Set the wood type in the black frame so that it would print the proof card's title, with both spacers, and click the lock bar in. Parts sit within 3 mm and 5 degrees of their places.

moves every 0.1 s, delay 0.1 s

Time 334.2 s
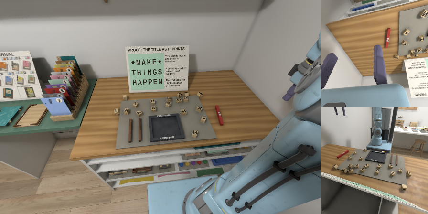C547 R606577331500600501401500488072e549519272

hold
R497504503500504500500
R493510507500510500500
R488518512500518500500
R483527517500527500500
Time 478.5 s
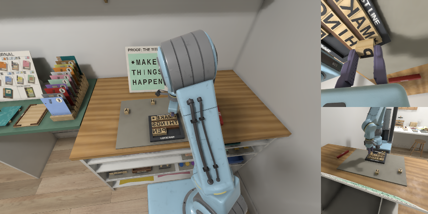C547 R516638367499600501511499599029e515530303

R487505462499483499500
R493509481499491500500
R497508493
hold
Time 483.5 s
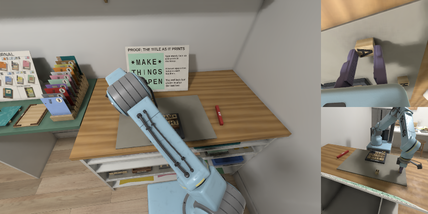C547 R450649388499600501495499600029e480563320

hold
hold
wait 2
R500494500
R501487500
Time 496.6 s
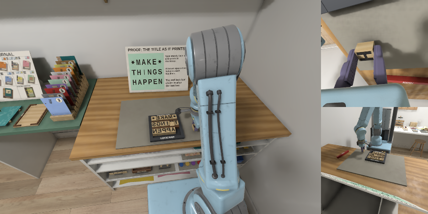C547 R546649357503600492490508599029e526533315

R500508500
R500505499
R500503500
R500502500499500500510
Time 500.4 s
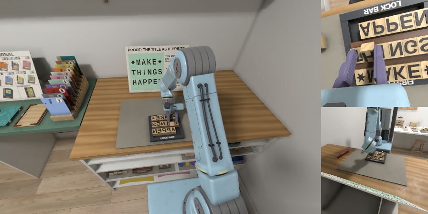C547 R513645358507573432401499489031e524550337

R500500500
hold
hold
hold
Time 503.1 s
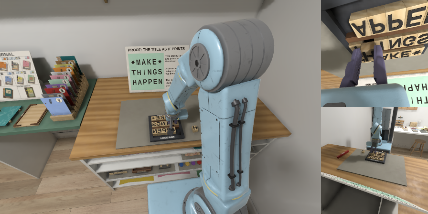C547 R514644357498598518401500489023e527527302

R500501500
R500503500500499500500
R500503498
R500501497
R500500498498500500500
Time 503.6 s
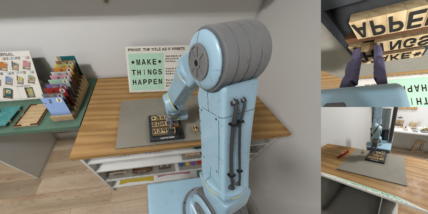C547 R514645357498598518401500488023e527527303

R500501499495500500500
R500501501492500499500
R500502502490500499500
R500503502490500499500
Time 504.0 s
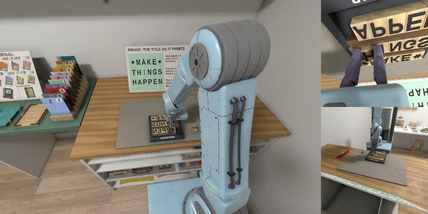C547 R514645357499600509401500488023e527528306

R500503502492500499500
R500503501495500499500
R500502500
R500502500
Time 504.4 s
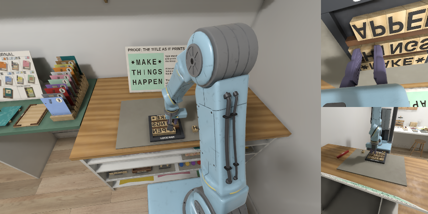C547 R514646357500600499401500488023e527530310

R500501500500500500510
R500500500500500500506
hold
hold
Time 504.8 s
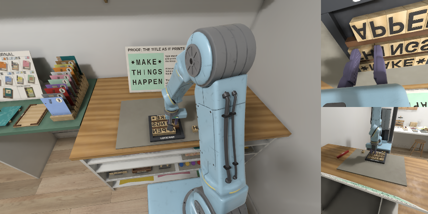C547 R514647357500600499401500488029e527530310

hold
hold
R500491500
R502483500500502500500
R510482500501513500500
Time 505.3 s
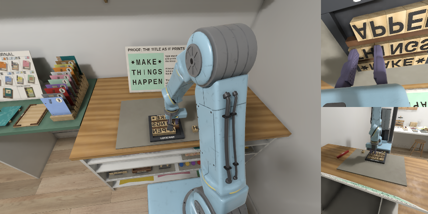C547 R514644357500600499401500489029e528529307

R518487501500525500508
R524494500500534500500
R528500501500539500500
R529503501500541500500
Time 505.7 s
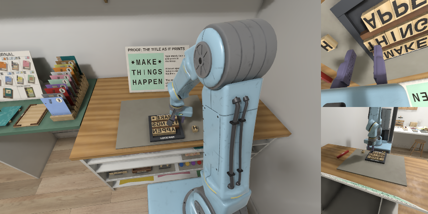C547 R522640357499600500405500530037e530527304

R529504500500541499500
R530503500500541499500
R529503500500541500500
R529504500500540500500e499502506
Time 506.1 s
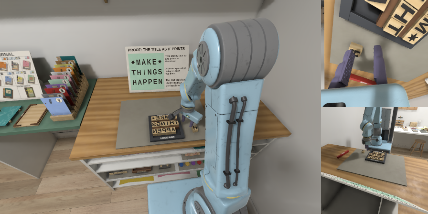C547 R535641357500600500440500580037e531527305

R528505500500538500500e498503507
R519506501501527500500
R511507500501515500500
R505505500500506500500
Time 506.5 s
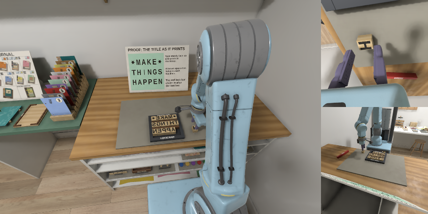C547 R546643358499600501485499599037e531529308

hold
hold
hold
R500505500
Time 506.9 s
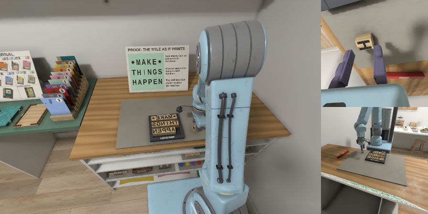C547 R546644357499600501488499599037e531529309

R500511499
R500513499
R500511498
R500506498
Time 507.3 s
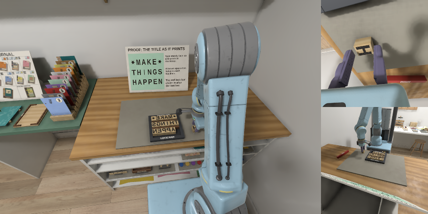C547 R547649357500600501488499599037e531531313

hold
R500500499
R500500499500500500463
R500500500
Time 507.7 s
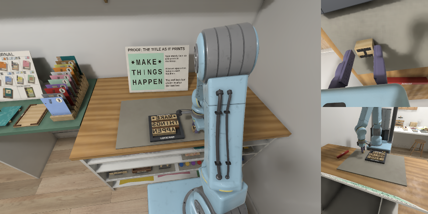C547 R547650357500600501488499599036e531531313

hold
hold
hold
hold
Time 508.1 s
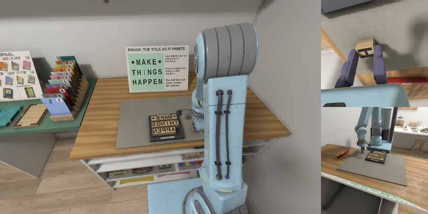C547 R547649357500600501488499599029e531531313

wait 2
R500494500
R500487500
R498479500
R493475499
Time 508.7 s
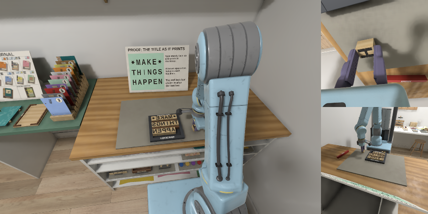C547 R546645357499600501488499599029e531529308

R476479496
R460488494
R454496493
R459501493
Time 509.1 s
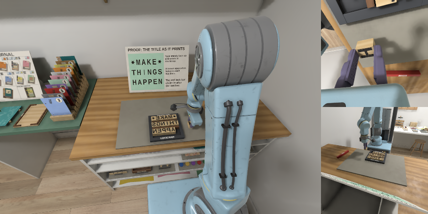C547 R534638355500600501488499599029e526526299

R473506495
R488509498
R497506499
R499502500
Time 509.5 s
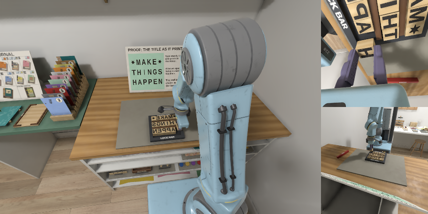C547 R524640353499600501488499599029e523527300

hold
hold
R500503500500501500500
R500506500
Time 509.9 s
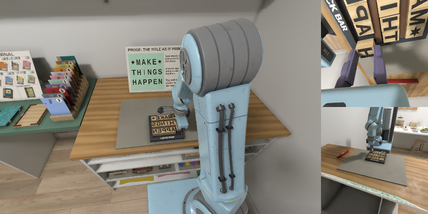C547 R524641353499600501488499599029e522527300

R500508500
R499507499
R497505499
R496503500
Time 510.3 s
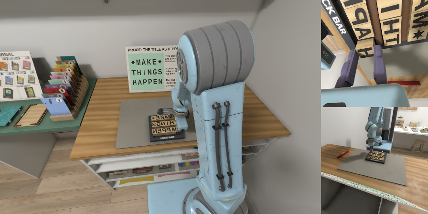C547 R523644353499600501489499599029e521528303

R497503500
R499504500
R499505500
R499506501
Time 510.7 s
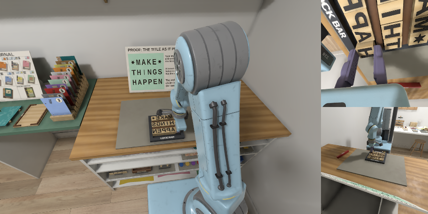C547 R522645353500600501489499599029e520529304

R499506503
R499505505
R499504504
R499503501
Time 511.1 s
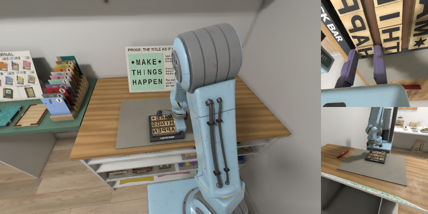C547 R522648354500600501489499599029e519530307

hold
hold
hold
R499500501500500500510
R499500501500500500507
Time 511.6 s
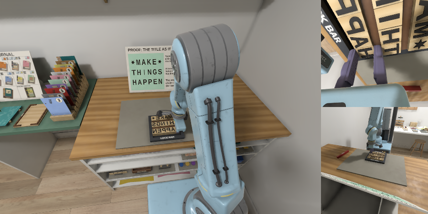C547 R522648354500600501489499599029e519530307

hold
hold
hold
hold
R500491500
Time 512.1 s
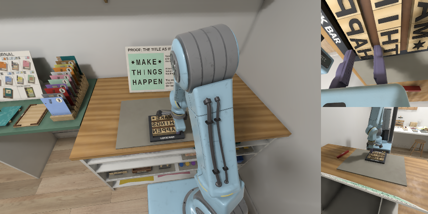C547 R522648354500600501489499599036e519530307

R503483501500499500500
R517482507500490500500
R532487514500480500487
R544495518500473500500
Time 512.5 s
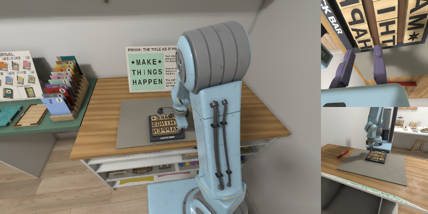C547 R527642357499600501478499598036e525528304

R549501520500469500500
R554504523500467500500
R557505523501464500500
R558504523501463500500
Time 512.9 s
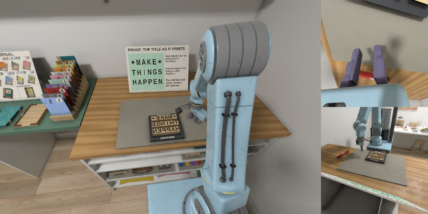C547 R550642366499600501435499576023e539531314

R559504524501463499500
R558505524501464499500
R555505522500466500500
R541505517500474500500
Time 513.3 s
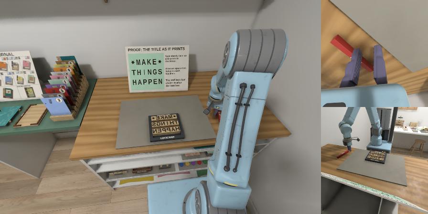C547 R576644376499600501404499530023e556537323

R524507510501485499500
R511506505501493499500
hold
hold
